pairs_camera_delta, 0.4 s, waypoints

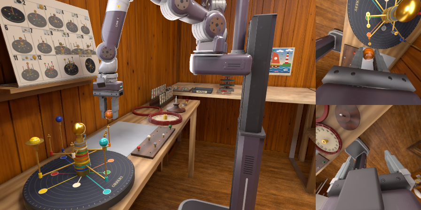R 309 -235 1456, 0 97 24, 75 -16 64, 94. L -177 36 731, 0 97 24, -98 -5 17, 32. Base. Camera 426, 0 -97 -24

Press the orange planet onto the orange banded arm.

R: position x=+0 y=+0 z=+0 | L: position x=-3 y=+0 z=-4 rotation rx=-0.2 ry=+0.0 rz=+0.1 grip=-9 | base forward=+0 left=+0 turn_left=+0.0
